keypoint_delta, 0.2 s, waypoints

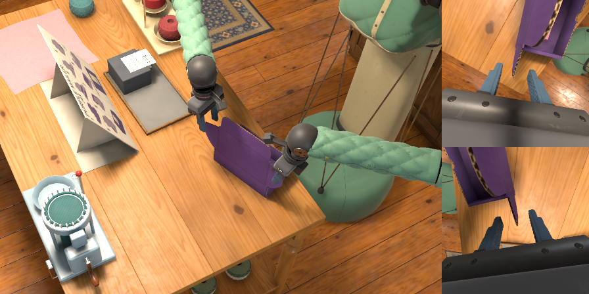R 57 1465 1144, 14 99 -10, -65 1 -76, 46. L 271 1465 963, -13 98 12, 65 -1 76, 45. Base. Camera 1641, 5 81 58, 100 -6 0

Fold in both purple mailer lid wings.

R501513499 L498512503499500499499500499 B500500500
